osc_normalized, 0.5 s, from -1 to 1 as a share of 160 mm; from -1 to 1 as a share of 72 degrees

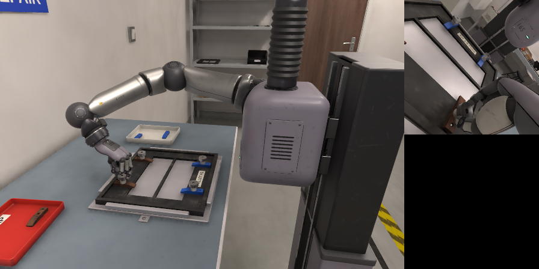R 457 -34 42, 1 0 -100, -99 11 -1, 10, tips 13 24 104, 12 55 105, 6 37 56, -8 34 50. Base. Camera 124 589 458, 15 -91 -40, -99 -16 0

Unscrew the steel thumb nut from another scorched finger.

[0.005, 0.001, 0.002, -0.001, -0.005, 0.799, 1.00, 0.000, 0.000, 0.000, 0.000, 0.000, 0.000, 0.001, 0.007, -0.019, 0.000, 0.007, -0.015, 0.000, 0.000, 0.000]
